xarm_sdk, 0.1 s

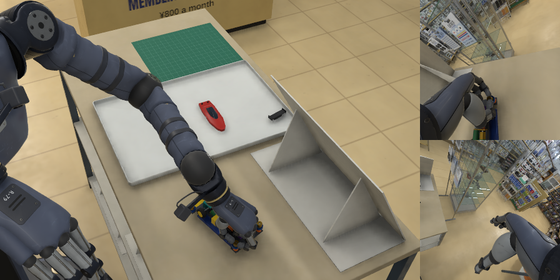R 473 -190 468, 0 0 -100, 100 0 0, 96, tips 15 -12 123, 21 106 124, 4 106 125, -13 107 122, -28 104 102. L 572 191 44, 1 0 -100, -100 4 -1, 1, tips 16 -35 106, 18 -58 109, 6 -45 63, -10 -43 56, -22 -42 51. Base. Camera 789 -417 1010, -30 65 -70, 91 43 0
right.set_servo_cartesian([472.6, -189.7, 467.7, -179.9, 0.0, 89.9])
right.set_gripper_position(850)
right.move_thumb(14.9, -12.1, 123.1)
right.move_index(21.1, 105.7, 124.2)
right.move_middle(3.9, 106.3, 125.3)
right.move_ring(-12.5, 106.7, 121.6)
right.move_little(-28.1, 104.4, 102.2)
left.set_servo_cartesian([572.0, 190.9, 43.6, -179.6, -0.2, -92.2])
left.set_gripper_position(12)
left.move_thumb(16.1, -35.0, 105.8)
left.move_index(18.3, -57.7, 108.6)
left.move_middle(6.4, -45.2, 62.7)
left.move_ring(-10.4, -43.0, 55.7)
left.move_little(-21.9, -41.9, 50.7)
base.move(0.0, 0.0, 0.0)

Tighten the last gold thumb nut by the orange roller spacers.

right.set_servo_cartesian([472.5, -189.3, 467.8, -180.0, 0.0, 89.9])
right.move_thumb(14.9, -12.0, 123.1)
left.set_servo_cartesian([572.1, 193.3, 43.6, -179.7, 0.0, -91.9])
left.set_gripper_position(26)
left.move_thumb(16.2, -33.0, 105.8)
left.move_index(18.3, -59.7, 108.6)
left.move_middle(6.5, -44.4, 63.3)
left.move_ring(-10.4, -42.0, 55.7)
left.move_little(-21.4, -41.9, 50.5)
